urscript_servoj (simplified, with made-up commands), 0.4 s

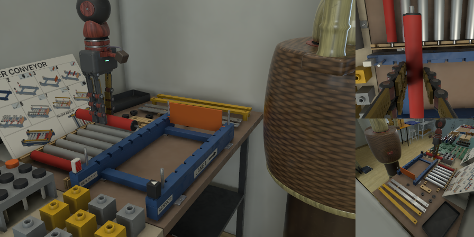R joints -44 37 28 85 0 29 20, 472 421 178, 1 1 -100, 39 -92 0, 29. Torso joints 410. Base. Camera -318 766 487, 74 -56 -36, -61 -79 -2
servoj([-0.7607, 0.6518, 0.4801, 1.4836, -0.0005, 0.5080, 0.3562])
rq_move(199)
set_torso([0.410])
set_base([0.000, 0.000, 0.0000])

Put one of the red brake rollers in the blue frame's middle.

servoj([-0.7039, 0.5084, 0.5824, 1.6897, -0.0048, 0.3530, 0.3036])
rq_move(255)
set_base([0.000, 0.000, -0.0001])
